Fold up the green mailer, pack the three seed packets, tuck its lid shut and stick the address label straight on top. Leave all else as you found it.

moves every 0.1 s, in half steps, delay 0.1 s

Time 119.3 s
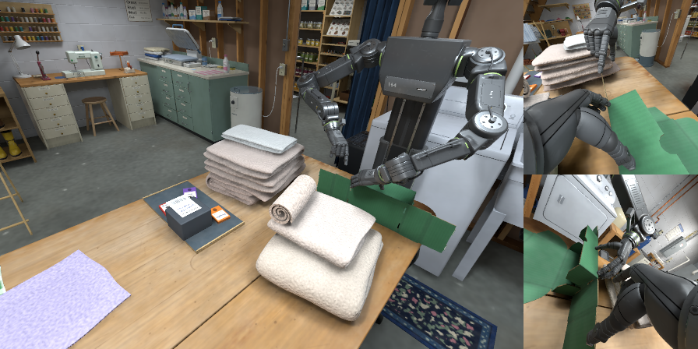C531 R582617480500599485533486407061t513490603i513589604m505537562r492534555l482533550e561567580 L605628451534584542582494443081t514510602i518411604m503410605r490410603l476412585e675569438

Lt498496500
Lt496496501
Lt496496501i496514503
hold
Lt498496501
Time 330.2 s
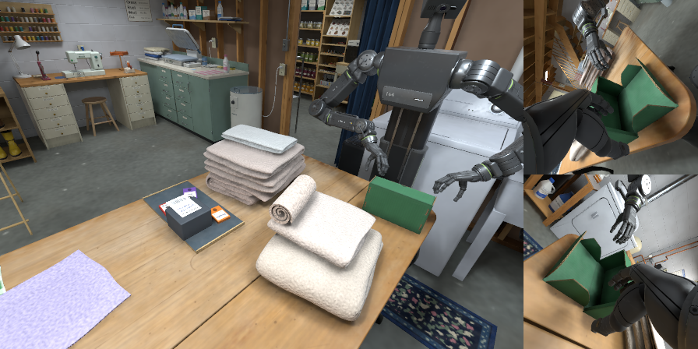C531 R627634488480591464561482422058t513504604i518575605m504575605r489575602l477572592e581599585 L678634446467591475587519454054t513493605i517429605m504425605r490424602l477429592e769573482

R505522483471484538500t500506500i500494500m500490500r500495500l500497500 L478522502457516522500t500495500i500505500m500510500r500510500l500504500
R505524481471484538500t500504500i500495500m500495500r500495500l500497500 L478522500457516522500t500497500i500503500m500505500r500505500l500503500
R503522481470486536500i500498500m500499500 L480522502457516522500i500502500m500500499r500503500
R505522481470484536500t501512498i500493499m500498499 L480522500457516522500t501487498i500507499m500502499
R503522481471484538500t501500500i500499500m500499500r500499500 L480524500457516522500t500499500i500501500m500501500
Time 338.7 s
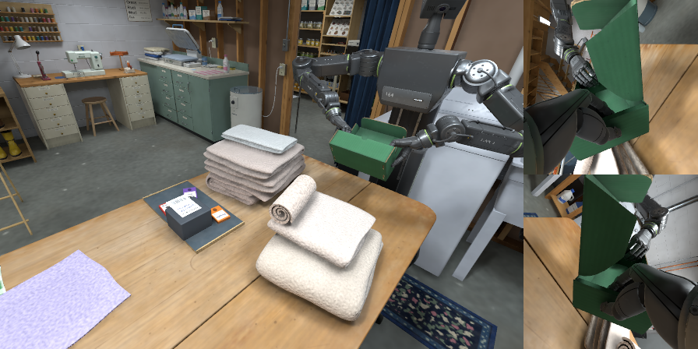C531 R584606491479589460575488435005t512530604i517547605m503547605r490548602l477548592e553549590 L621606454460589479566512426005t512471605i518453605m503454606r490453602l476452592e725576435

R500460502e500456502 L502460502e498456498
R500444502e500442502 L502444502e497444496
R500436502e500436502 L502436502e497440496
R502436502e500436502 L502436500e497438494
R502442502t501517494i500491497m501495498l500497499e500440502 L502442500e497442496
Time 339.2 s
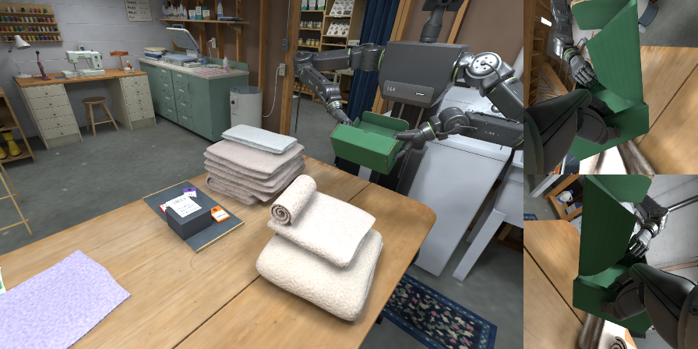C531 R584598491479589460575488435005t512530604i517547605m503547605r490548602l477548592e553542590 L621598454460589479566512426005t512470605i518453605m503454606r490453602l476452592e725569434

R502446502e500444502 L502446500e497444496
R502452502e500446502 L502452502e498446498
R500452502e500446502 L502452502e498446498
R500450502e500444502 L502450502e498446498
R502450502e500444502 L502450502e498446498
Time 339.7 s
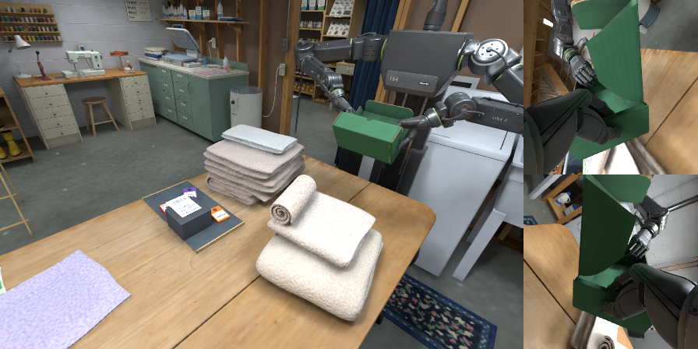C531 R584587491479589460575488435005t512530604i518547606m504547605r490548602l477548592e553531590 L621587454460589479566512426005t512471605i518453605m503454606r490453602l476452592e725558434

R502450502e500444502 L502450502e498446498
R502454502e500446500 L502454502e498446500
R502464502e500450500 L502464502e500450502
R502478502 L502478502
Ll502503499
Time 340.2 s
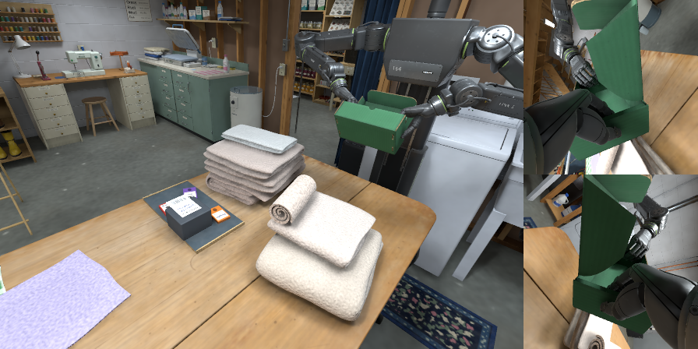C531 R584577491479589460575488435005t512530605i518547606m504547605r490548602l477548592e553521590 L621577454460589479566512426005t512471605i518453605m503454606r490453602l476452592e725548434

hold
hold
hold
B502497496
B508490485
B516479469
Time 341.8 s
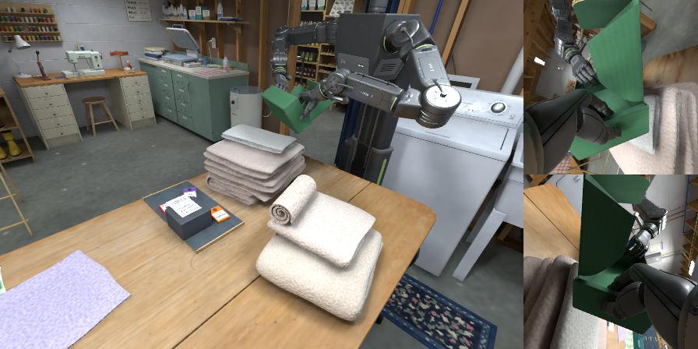C531 R519576545466590472542488410005t513530605i518547606m504547605r490548602l478549592e535518655 L538577497455589498530513406005t512471605i518453605m503454606r490453602l477452592e627547439

B507490484
B502495496
R535494469 L529502468 B500492502
R523504483504500499500 Lt502481493l500503499 B500484502
R506510509 B500474501
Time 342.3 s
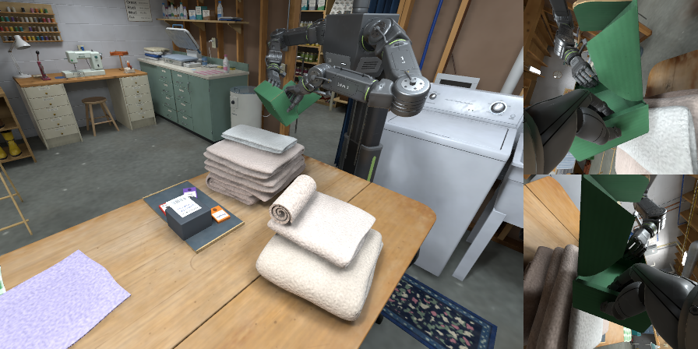C531 R514575558463589473537488408005t513530605i518547606m504547605r490549602l477549592e535519665 L531576509455589501524513404005t512470605i518453605m503454606r490453602l477452592e618543443

R496514523 B499466499
B499458499
B498452500
B498447500
R515502493500500500500 B497443500
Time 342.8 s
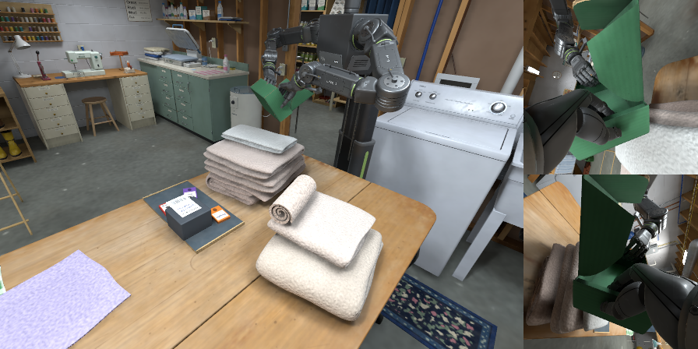C531 R508576578464590474537487408005t513530605i518547606m504547605r490548602l477549591e530519683 L524576528455589500524512404005t512471605i518453605m503454605r490453602l476452592e612544460

L503506493 B495437501
B494432501
R494508467 B496430499
L483516454 B498430499
R496508458 B499430500
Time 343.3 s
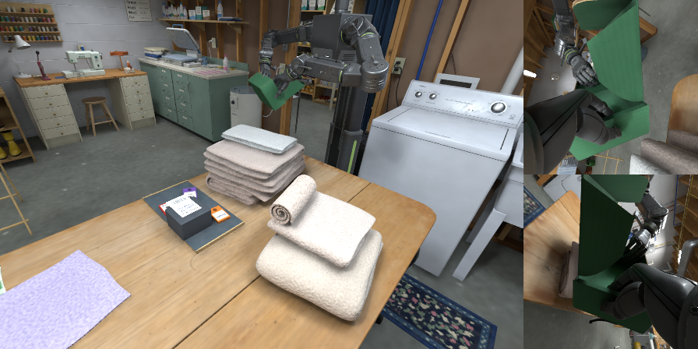C531 R502575613464589472536486408005t513530605i518547606m504547605r490548602l477549591e517520708 L519574563454589499524511404005t512471605i518453605m503454605r490453602l476452592e604543491

B499430500
B499430500
L521490527 B497431499
B496433499
B496437499
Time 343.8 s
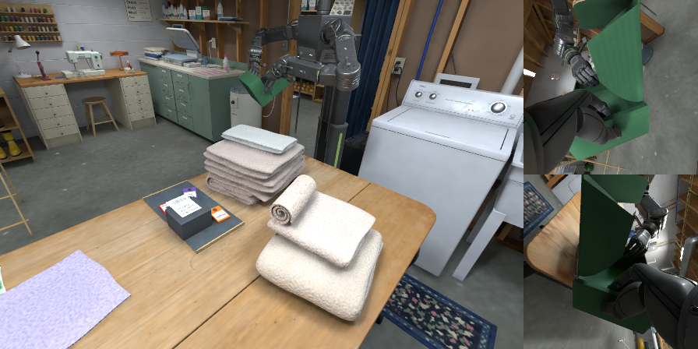C531 R489576641464590474537488408005t513530605i518547606m504547605r490548602l477549591e509519745 L505577591455590501524513404005t512471605i518453605m503454605r490453602l476453592e594543526

B497442499
B498448500
B498455500
R479508498 B499461501
R482504514 L484500513 B500468500
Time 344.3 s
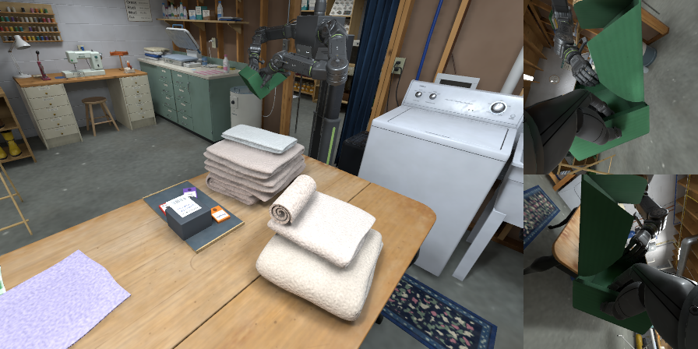C531 R486575669463589474537488408005t513529605i518547606m504547605r490548602l477549591e501519773 L502576620454589500524513404005t512471605i518454605m503454605r490453602l476453592e584545555

R495498515498502500500t503517493m500495497l500499500 B500474500
R505494503 B499482500
B499491500
B500496503
B502494509
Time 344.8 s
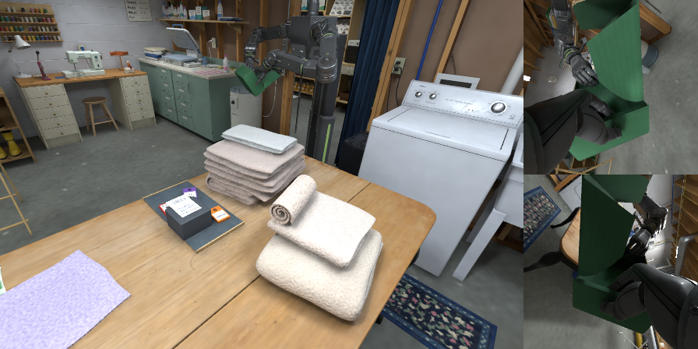C531 R480576684464589473536487408005t513530604i518547606m503547605r490548602l477549592e498519785 L496576634455589500524512404005t512471605i518454605m503454605r490453602l476453592e579545567

Li499507497m501509495r500502499l502503499 B505488518
B507480528
R496500513498500500500 B509473538
B511467546
B514462554
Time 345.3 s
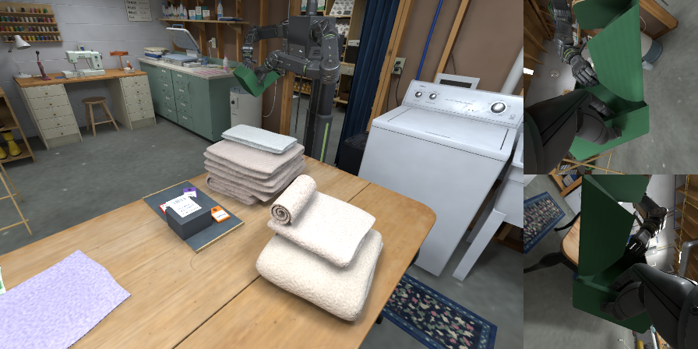C531 R476576680466589471543488410005t513530604i518547606m503547605r490548602l477549592e486519784 L496576632455589497531513406005t512471605i517454605m503454605r490453602l477453592e583546573

B516457561
B518452568
B520448574
B521445579
B522443582
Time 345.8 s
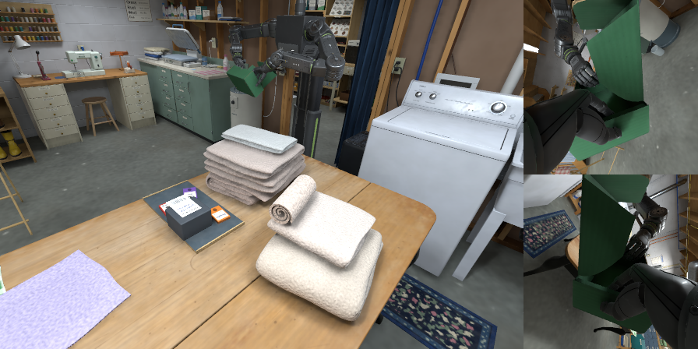C531 R465576673473589464562488422005t513530604i518547606m503547605r490548602l477549592e452519777 L495576631457589487552513415005t512471605i517454605m503454605r490453602l477453592e593546593

Rt502516494m500494497 B523441584
B524440586
B524440587
B524440586
Li499506498l500503499 B524441584
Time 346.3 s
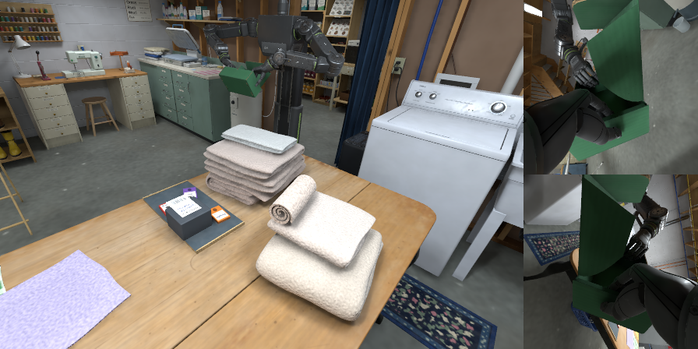C531 R452576661485589458582488445005t513530604i518547606m503547605r490548602l477549592e409519756 L494576630463589474575512434005t512471605i517454605m503454605r490453602l477453592e599546622

B523443582
B521446578
B519450573
B517454567
B516458560
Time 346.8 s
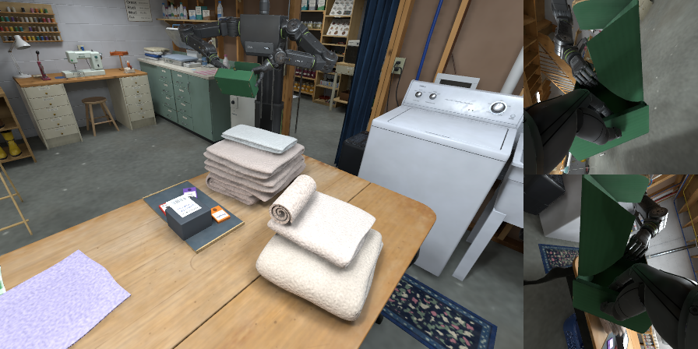C531 R444576646498589455595487470005t513530604i518547606m503547605r490548602l477549592e376519725 L493576628472589465590512458005t512471605i516453605m503454605r490453602l476453592e597546651

B513462552
B511468544
B509475536
B507481527
B504488518
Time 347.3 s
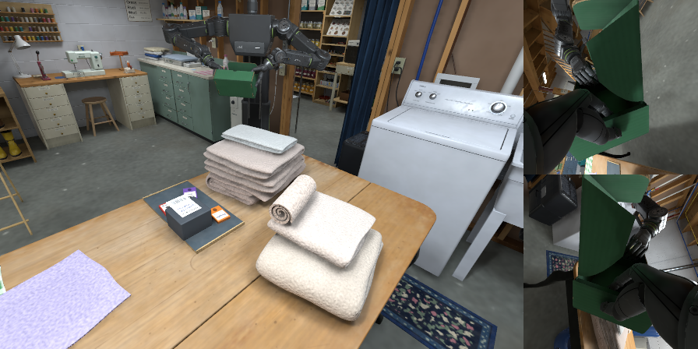C531 R441576636506589455598487488005t513530604i518547606m503547605r490548602l477549592e361519701 L493576626479589461596512475005t512471605i516453605m503454605r490453602l476453592e591546668

hold
hold
hold
hold
hold
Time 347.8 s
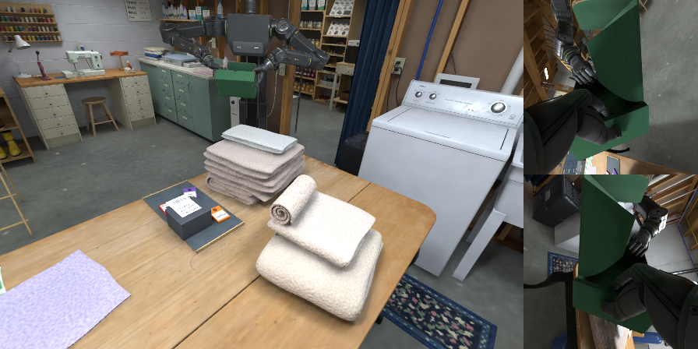C531 R442576634507589456599488491005t513530604i518547606m503547605r490548602l477549592e359519697 L494576626479589460597512478005t512471605i516453605m503454605r490453602l476453592e590546671

hold
B500499501
B502496504
B505491508
B507486513
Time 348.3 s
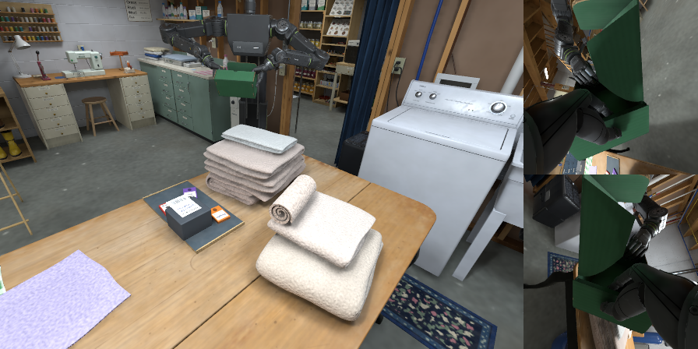C531 R442576634507589456599488491005t513530604i518547606m503547605r490548602l477549592e358519696 L494576626480589460597512478005t512471605i516453605m503454605r490453602l476453592e589546671

B510481517
R494500501 B513475522
B516470526
B517466531
B520462535
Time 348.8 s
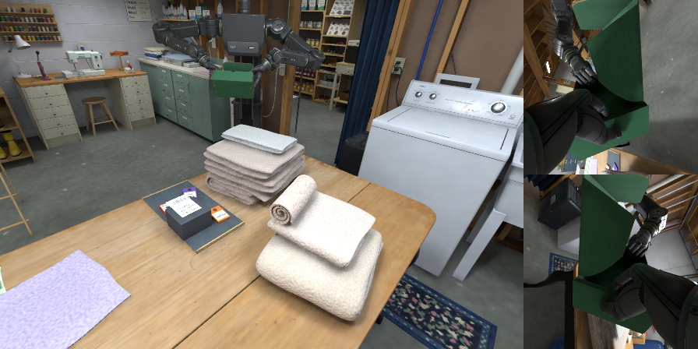C531 R437576627510589456599488498005t513530604i518547606m503547605r490548602l477549592e350519684 L490576623482589459598512485005t512471605i516453605m503454605r490453602l476453592e582546674

Lt501481493r500501500 B523458539
L498498502 B525454542
B527450546
B529446549
Lr501503499 B531443552
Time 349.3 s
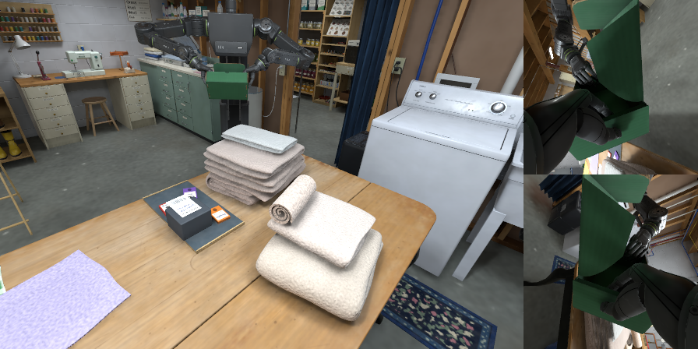C531 R430576613516589458599488512005t513530604i518547606m503547605r490548602l477549592e335519656 L482576616488589456599512499005t512471605i516453605m503454605r489453602l476453592e566546679

B532441554
B534439557
Rt501516495i499490496m501494497 B536437559
B537435560
B537433561
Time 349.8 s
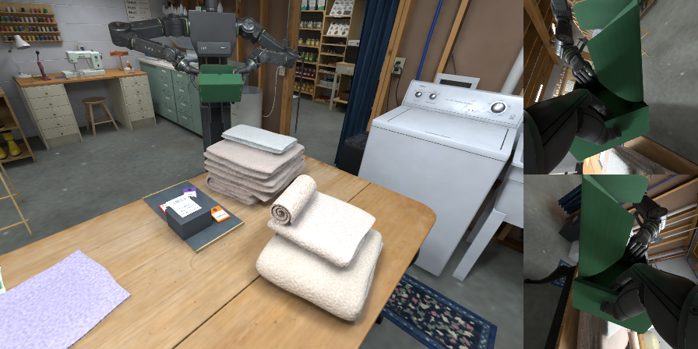C531 R422576591524589462594488531005t513530604i518547606m503547605r490548602l477549592e321519615 L472576604497589455597512518005t512471605i516454605m503454605r490453602l476453592e543546683

B538432563
B539432564
B539432564
B538431563
B538432562
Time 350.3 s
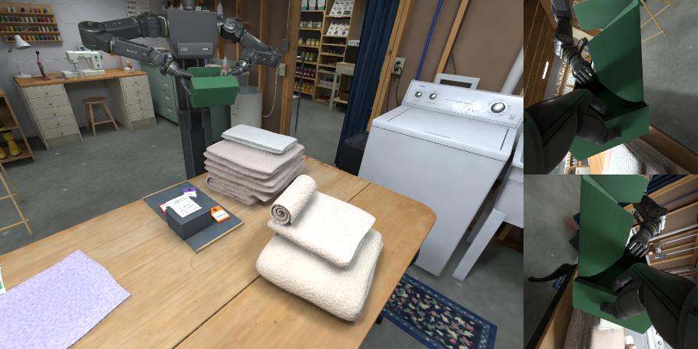C531 R419576564532589468585488551005t512529605i517547606m504547605r490548602l477549592e315519565 L465576588507589456591512540005t512471605i516454605m503454605r490453602l476453592e516546681

B538433562
B537434561
B536436560
B535438557
B533440555
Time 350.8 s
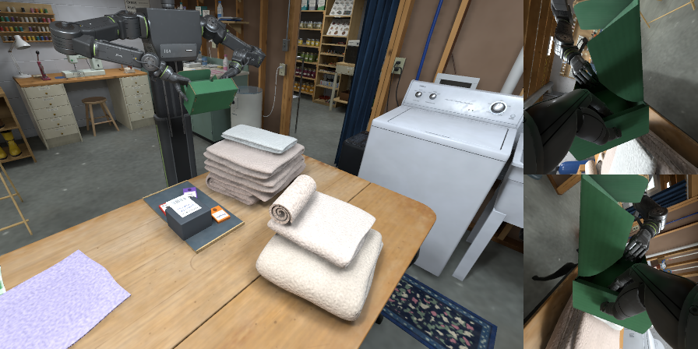C531 R421576538538589476572488568005t512529605i517547606m504547605r490548602l477549592e320519516 L461576571517589458580512559005t512471605i516454605m503454605r490453602l476453592e491546673

B531442553
B530446550
B528449547
B526453543
B523456540
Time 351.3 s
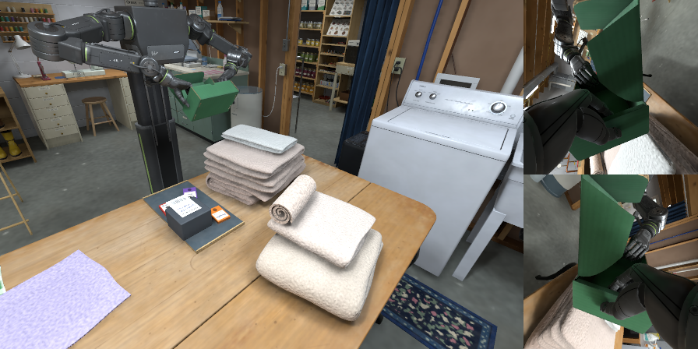C531 R428576516542589484558487581005t512529605i517547606m504547605r490548602l477549592e332519477 L461576557524589462568512573005t512471605i516454605m503454605r490453602l476453592e472546663

B521460536
Rt503516494m500495498l499498500 Li501506498m500508496r500501499l502503499 B518465532
B516470528
B514474524
B511478519
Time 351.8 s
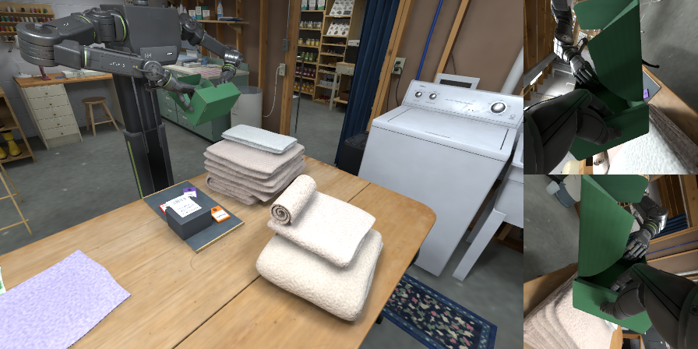C531 R435576503544589489547487587005t513530605i517547606m503547605r490548602l476549592e345519452 L462576547529589466558512580005t512471605i518453605m503454605r490453602l476453592e460546654

Rt502516494l501497499 Lm502509495r500501500 B508484515
B505489510
B503494505
Lm500508496
hold
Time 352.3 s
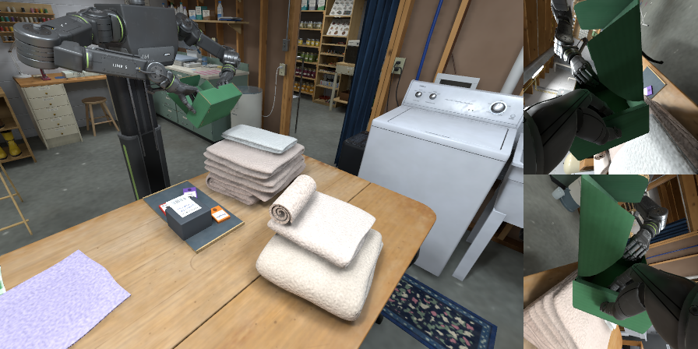C531 R438576498544589491543488589005t513529605i517547606m503547605r490548602l477549592e350519443 L463576544531589467554512583005t512471605i518453605m505454605r490453602l477453592e455546650

hold
hold
hold
hold
hold
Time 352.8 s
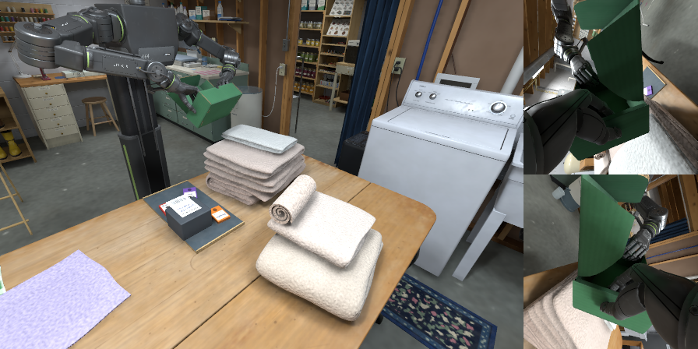C531 R438576499544589491543488589005t513529605i517547606m503547605r490548602l477549592e350519443 L464576544530589467554512583005t512471605i518453605m505454605r490453602l477453592e455546650

hold
hold
B500498500
B500492500
B500484500
B499476500
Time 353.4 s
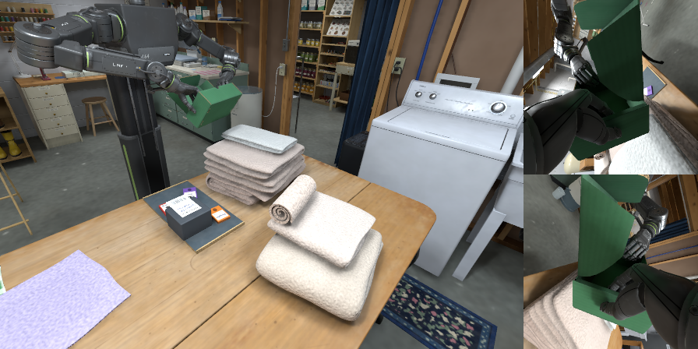C531 R438576498544589491543488589005t513529605i517547606m503547605r490548602l477549592e350519442 L463576544530589467554513583005t512471605i518453605m505454605r490453602l477453592e455546649

B499468501
B499460501
B499453501
B499448500
B499443501
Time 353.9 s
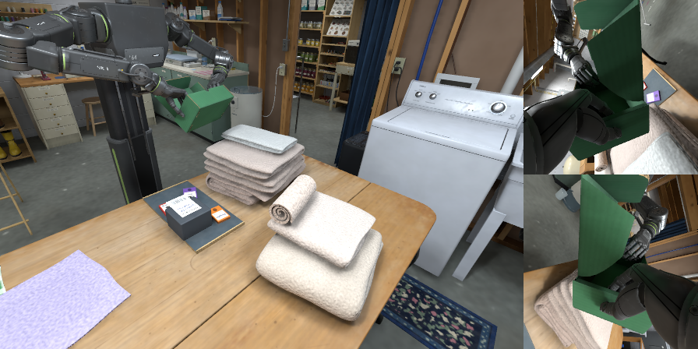C531 R429576483544589491543488589005t513529605i517547606m503547605r490548602l477549592e341519427 L454576529531589467554513583005t512471605i518453605m505454605r490453602l477453592e446546634

Lt502481493m499508496r500502499 B499438501
B498435501
B498432501
B498430501
B499429501
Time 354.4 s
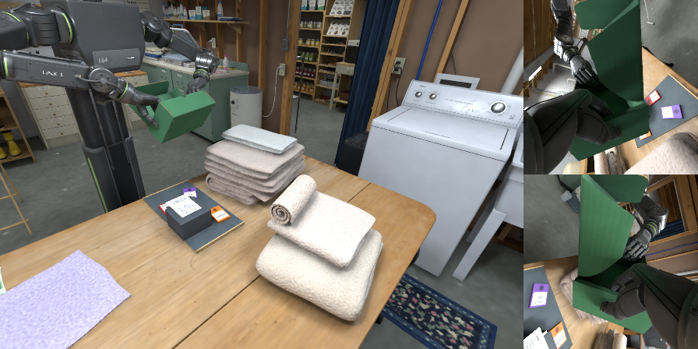C531 R413576456544589491543488590005t513529605i517547606m503547605r490548602l477549592e325519399 L438576502531589467554512583005t512471605i518453605m503454605r490453602l477453592e429546607

B498430501
B498432501
B498434501
B499437501
B499441501
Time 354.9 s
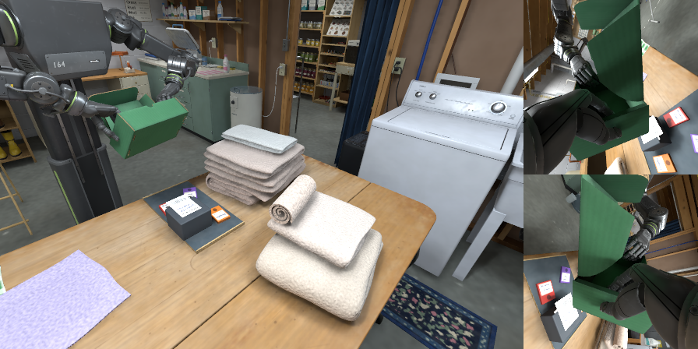C531 R395576425544589491542488590005t513529605i517547606m503547605r490548602l477549592e308519368 L420576471531589467553512584005t512471605i518453605m503454605r490453602l477453592e411546577

B499446501
Lm501509495l500502499 B499452501
B499458500
B499465500
B499473500
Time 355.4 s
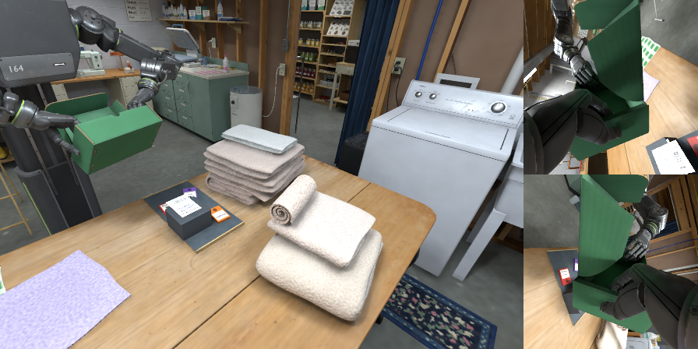C531 R382576402544589492542487590005t513529605i517547606m503547605r490548602l477549592e295519345 L407576447531589467553512584005t512471605i518453605m504454605r490453602l476453591e398546554

B500481501
B500490500
hold
hold
hold
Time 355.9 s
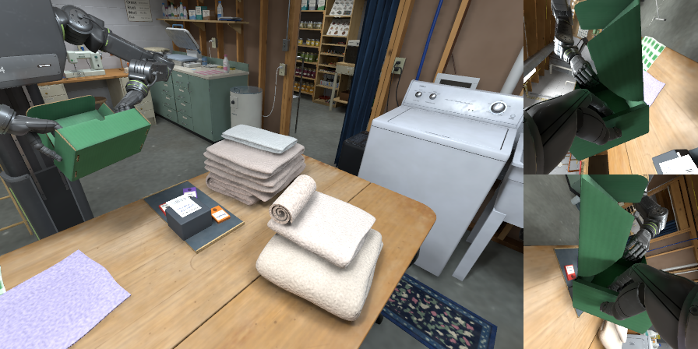C531 R378576394544589492542488590005t513529605i517547606m503547605r490548602l477549592e291519338 L402576440531589467553512584005t512471605i518453605m504454605r490453602l476452591e393546546

hold
hold
hold
hold
hold
